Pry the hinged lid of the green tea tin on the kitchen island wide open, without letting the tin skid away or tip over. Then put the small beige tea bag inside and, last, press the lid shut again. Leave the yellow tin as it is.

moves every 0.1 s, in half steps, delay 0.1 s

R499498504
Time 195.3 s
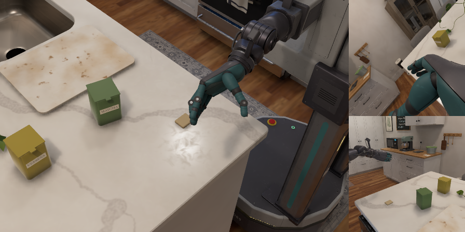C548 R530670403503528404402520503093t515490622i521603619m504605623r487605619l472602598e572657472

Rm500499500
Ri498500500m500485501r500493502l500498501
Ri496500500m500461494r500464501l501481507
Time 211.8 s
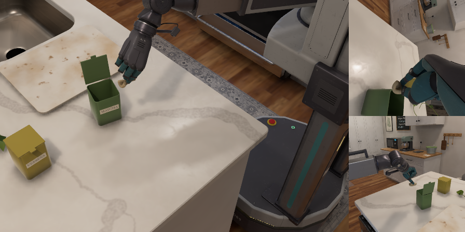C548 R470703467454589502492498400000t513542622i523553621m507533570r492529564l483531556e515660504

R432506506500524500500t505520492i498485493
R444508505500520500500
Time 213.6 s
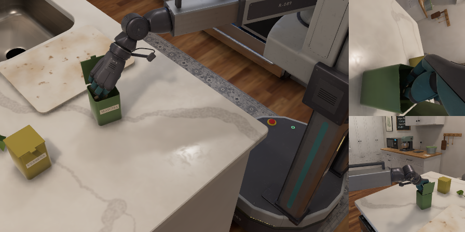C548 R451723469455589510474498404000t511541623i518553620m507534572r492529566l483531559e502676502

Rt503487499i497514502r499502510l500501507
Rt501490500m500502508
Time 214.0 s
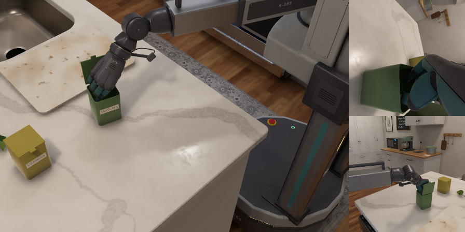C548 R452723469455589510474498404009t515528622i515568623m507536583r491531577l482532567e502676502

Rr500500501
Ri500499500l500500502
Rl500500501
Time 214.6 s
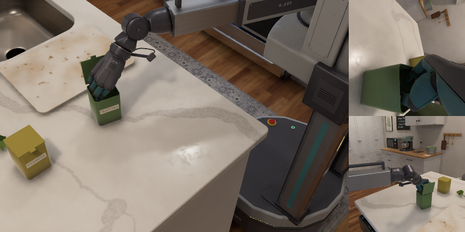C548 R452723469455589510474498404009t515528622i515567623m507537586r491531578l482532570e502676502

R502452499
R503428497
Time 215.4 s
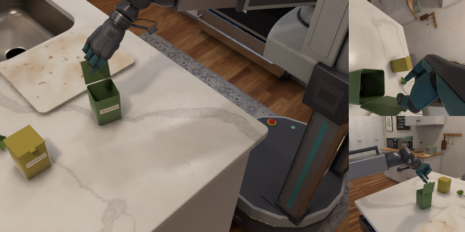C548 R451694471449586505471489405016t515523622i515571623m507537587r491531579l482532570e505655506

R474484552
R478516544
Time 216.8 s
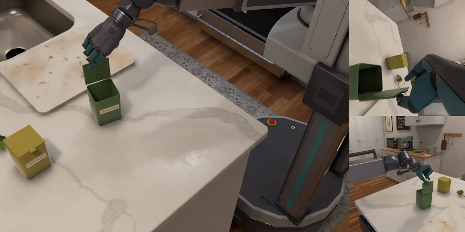C548 R450696473445584503469483406017t515523622i515572623m507537587r491531579l482532570e506660509

R524514459
R522520460
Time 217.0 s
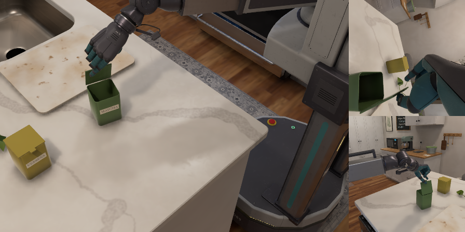C548 R453698467445584503469483406017t515523622i515572623m507537587r491531579l482532570e509661503

R519528465
R516536469
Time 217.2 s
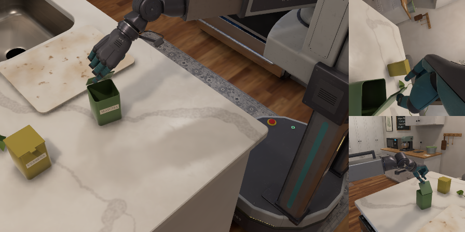C548 R455701463445584503469483406017t515523622i515572623m507537587r491531579l482532570e511663500

R516540475
R512540481
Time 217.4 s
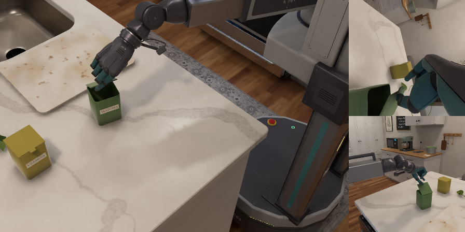C548 R456704461445584503469483406017t515523622i515572623m507537587r491531579l482532570e512665498

R509540488
R504532494
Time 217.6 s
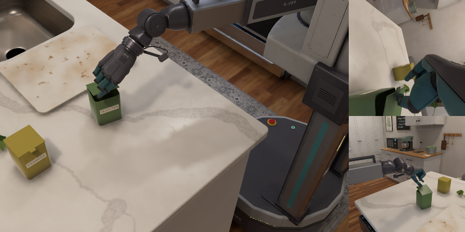C548 R457709459445584503469483406017t515523622i515572623m507537587r491531579l482532570e513669496

R502520499
R501514502
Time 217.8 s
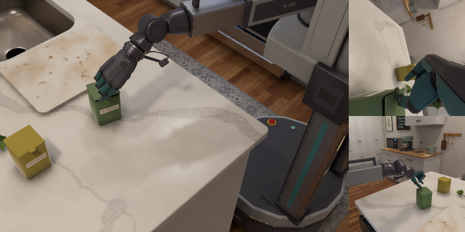C548 R458712458445584503469483406017t515523622i515572623m507537587r491531579l482532570e514672495

R501512502
hold
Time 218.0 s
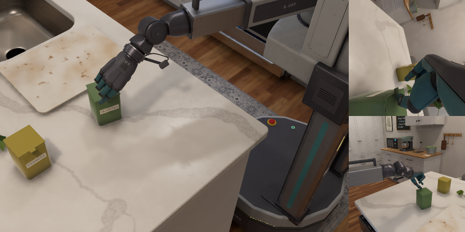C548 R458713458445584503469483406016t514523622i515572623m507537587r491531579l482532570e514673495

hold
R497504503t503499501
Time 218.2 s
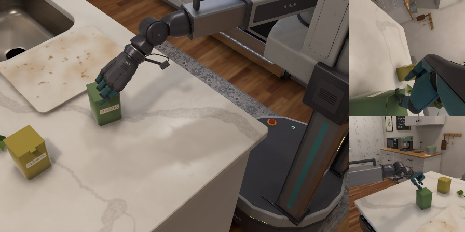C548 R458713458445584503469483406015t512524621i515572623m507537587r491531579l482532570e514674495

R497504503498500501500t504499501
hold
Rt505498501
R499500503
R499482503t506498502
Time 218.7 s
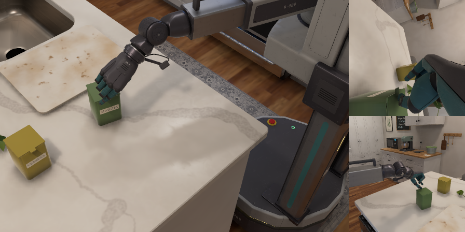C548 R458713458445583503469483406015t512524621i515572623m507537587r491531579l482532570e514674495

R504460501
R522438496t502499501
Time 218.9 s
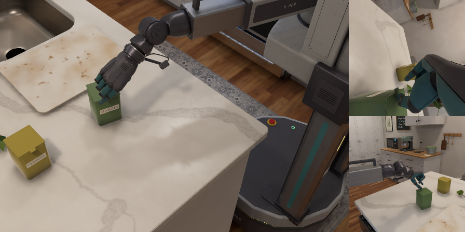C548 R458712458445584503469483406016t516523622i515572623m507537587r491531579l482532570e514673495

R541428489t498501499
R556428484t497501499
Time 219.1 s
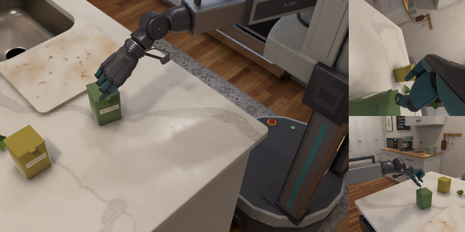C548 R459706457445584503469483406017t518522623i515572623m507537587r491531579l482532570e516668495

R561436482
R554448485
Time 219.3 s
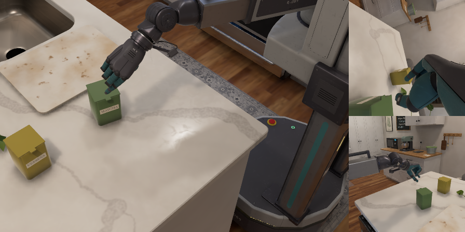C548 R465698455445583503469483406016t516523622i515572623m507537587r491531579l482532570e521662493

R541462489
R522478496
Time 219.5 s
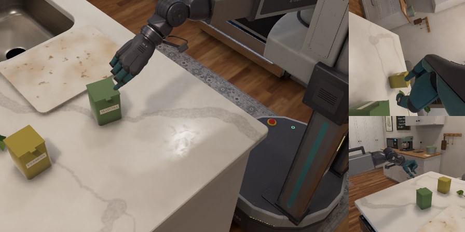C548 R472692453445583503469483407016t515523622i515572623m507537587r491531579l482532570e528656492

hold
hold
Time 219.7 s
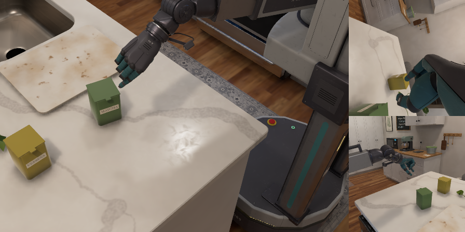C548 R474690452445583503469483407016t515523622i515572623m507537587r491531579l482532570e529655491

R499500503
hold
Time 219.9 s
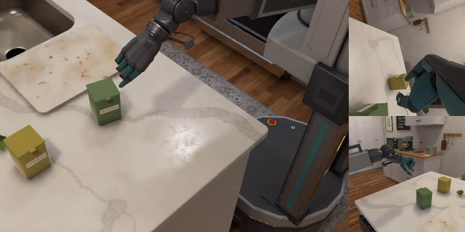C548 R474690452445583503469483407016t515523622i515572623m507537587r491531579l482532570e529655491

hold
hold
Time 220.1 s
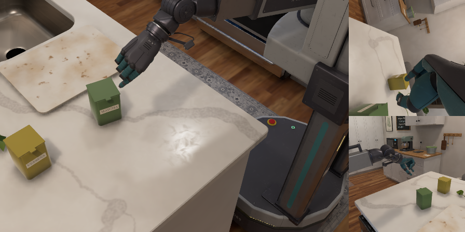C548 R474690452445583503469483406016t515523622i515572623m507537587r491531579l482532570e529655491

hold
hold
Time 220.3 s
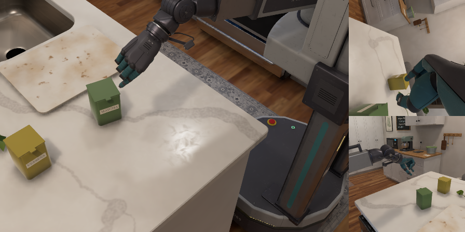C548 R474690452445583503469483406016t515523622i515572623m507537587r491531579l482532570e529655491

hold
hold
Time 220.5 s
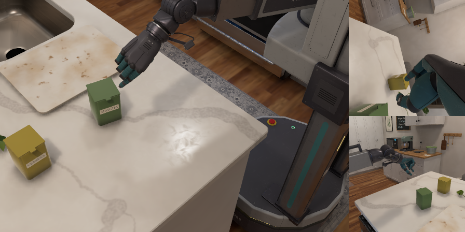C548 R474690452445583503469483406016t515523622i515572623m507537587r491531579l482532570e529655491

done
